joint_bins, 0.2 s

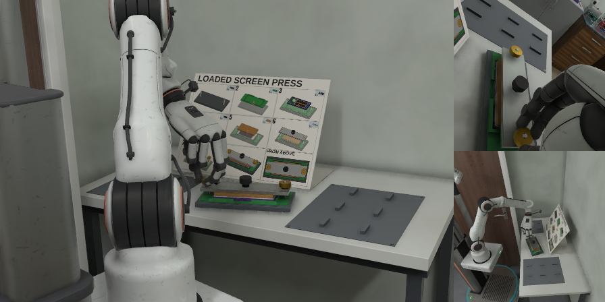R joints -46 24 94 -61 110 105, 470 274 61, -1 -1 -100, 4 -100 1, 15, tips 14 48 175, 34 86 178, 7 83 176, -14 61 80, -31 59 72. Torso joints 433. Base. Camera -498 -710 519, 70 66 -27, 68 -73 -3

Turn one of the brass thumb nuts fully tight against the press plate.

127 128 128 127 128 128 0 129 128 128 129 129 129 128 128 128 128 128 128 128 128 128 128 128 128 128
